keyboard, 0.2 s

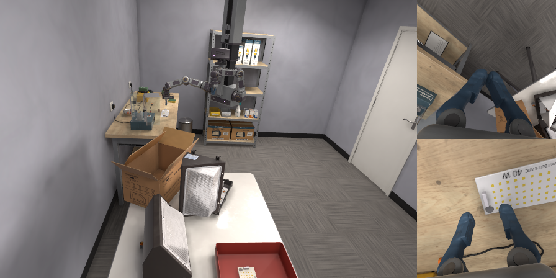R -430 933 2789, 1 100 0, 11 0 -99, 34. L 92 625 2287, 0 100 0, 56 0 -83, 0. Base. Camera 1123, 3 44 90, 100 -8 0

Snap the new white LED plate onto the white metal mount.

R> a4 f15 w4
